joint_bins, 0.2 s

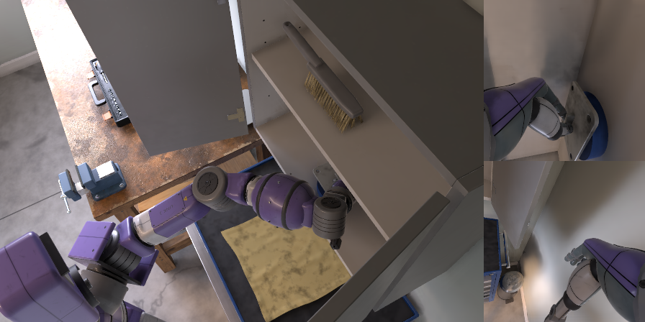R joints 8 138 66 88 120 -97 42, 362 -193 210, 0 0 -100, 100 0 0, 96, tips 15 -12 123, 21 106 124, 4 106 125, -13 107 122. L joints 139 41 -108 56 47 -102 23, 546 513 44, -43 57 -70, -77 -64 -5, 0, tips 15 -35 124, 16 -56 126, 7 -45 63, -10 -43 56. Torso joints 482. Camera 562 -25 1009, -24 46 -85, 94 31 -10

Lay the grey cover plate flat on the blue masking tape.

128 128 128 128 128 128 128 255 128 128 128 128 128 128 128 128 128 128 128 128 128 128 128 128 128 128 128 7 128 129 128 128 127 128 128 128 128 128 128 128 128
